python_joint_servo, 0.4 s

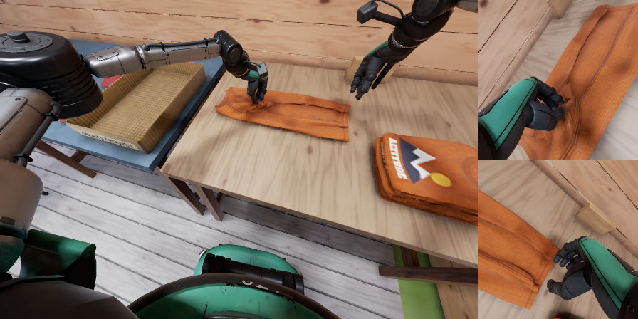R joints 121 40 -115 76 92 -65 43, 646 -234 920, -24 3 -97, 96 -12 -24, 34, tips 15 22 124, 22 71 125, 4 71 125, -13 72 122, -28 74 109. L joints 102 30 -100 75 85 -46 13, 658 69 845, -2 2 -100, -82 57 3, 0, tips 19 -47 121, 24 -59 126, 4 -53 124, -13 -50 122, -28 -52 109. Torso joints 188. Base. Head 11 46. Camera 160 16 1219, 53 14 -84, 20 -98 -4
right.servo_j([2.111, 0.700, -2.005, 1.327, 1.603, -1.133, 0.751])
right.gripper.move(0.034)
right.move_thumb(0.015, 0.022, 0.124)
right.move_index(0.022, 0.071, 0.125)
right.move_middle(0.004, 0.071, 0.125)
right.move_ring(-0.013, 0.072, 0.122)
right.move_little(-0.028, 0.074, 0.109)
left.servo_j([1.776, 0.525, -1.753, 1.304, 1.489, -0.796, 0.226])
left.gripper.move(0.000)
left.move_thumb(0.019, -0.047, 0.121)
left.move_index(0.024, -0.059, 0.126)
left.move_middle(0.004, -0.053, 0.124)
left.move_ring(-0.013, -0.050, 0.122)
left.move_little(-0.028, -0.052, 0.109)
torso.move(0.188)
base.move(0.000, 0.000, 0.000)
head.move(0.200, 0.801)

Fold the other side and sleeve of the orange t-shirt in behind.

right.move_thumb(0.015, 0.023, 0.124)
right.move_index(0.021, 0.071, 0.125)
right.move_little(-0.028, 0.073, 0.109)
left.servo_j([1.771, 0.386, -1.721, 1.070, 1.590, -0.928, 0.094])
left.move_thumb(0.019, -0.068, 0.110)
left.move_index(0.020, -0.040, 0.118)
left.move_middle(0.005, -0.047, 0.121)
left.move_ring(-0.013, -0.051, 0.122)
left.move_little(-0.027, -0.053, 0.109)
